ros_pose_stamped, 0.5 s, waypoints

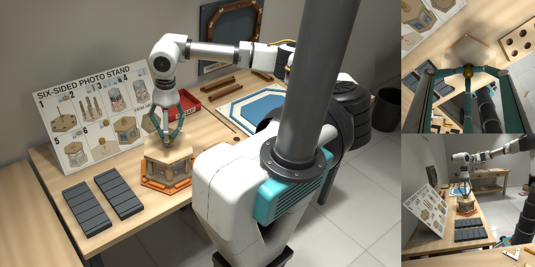R 538 -170 159, 0 0 -100, -92 -40 0, 21, tips 0 -17 198, 15 9 199, -15 8 199. Camera -220 324 937, 59 -49 -64, -62 -78 3
pose: {position: {x: 0.5382, y: -0.1697, z: 0.1589}, orientation: {x: -0.836, y: 0.549, z: 0.002, w: 0.001}}
gripper: {position: 0.0209}
thumb: {thumb_x: 0.0000, thumb_y: -0.0167, thumb_z: 0.1984}
index: {index_x: 0.0149, index_y: 0.0087, index_z: 0.1990}
middle: {middle_x: -0.0146, middle_y: 0.0078, middle_z: 0.1993}

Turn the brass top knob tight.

pose: {position: {x: 0.5377, y: -0.1700, z: 0.1597}, orientation: {x: -0.640, y: 0.769, z: -0.001, w: 0.000}}
gripper: {position: 0.0060}
thumb: {thumb_x: 0.0000, thumb_y: 0.0057, thumb_z: 0.1904}
index: {index_x: -0.0172, index_y: -0.0073, index_z: 0.1840}
middle: {middle_x: 0.0163, middle_y: -0.0092, middle_z: 0.1843}
